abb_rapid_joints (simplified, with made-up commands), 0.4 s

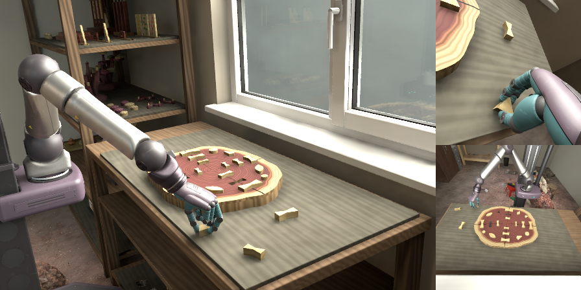R joints 91 45 33 88 -1 21 -39, 342 -520 32, 0 0 -100, 83 -56 0, 15, tips 14 29 124, 25 56 126, 6 61 125, -10 40 59, -21 40 54. Torso joints 516. Base. Camera -97 -1412 582, 46 83 -31, 86 -50 -6
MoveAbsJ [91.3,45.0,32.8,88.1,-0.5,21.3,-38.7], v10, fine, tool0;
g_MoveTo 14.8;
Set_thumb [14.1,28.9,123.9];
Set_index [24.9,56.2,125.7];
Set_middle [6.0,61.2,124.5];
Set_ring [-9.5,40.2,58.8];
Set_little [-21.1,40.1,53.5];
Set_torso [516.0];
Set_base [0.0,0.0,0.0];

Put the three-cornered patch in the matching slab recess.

MoveAbsJ [91.6,42.3,33.3,87.8,0.1,24.0,-38.0], v30, fine, tool0;
g_MoveTo 0.4;
Set_thumb [16.2,42.7,119.8];
Set_index [22.3,47.2,122.3];
Set_middle [6.0,54.7,121.6];
Set_ring [-10.5,41.9,55.8];
Set_little [-21.1,41.0,52.0];
Set_base [0.0,-0.1,0.0];
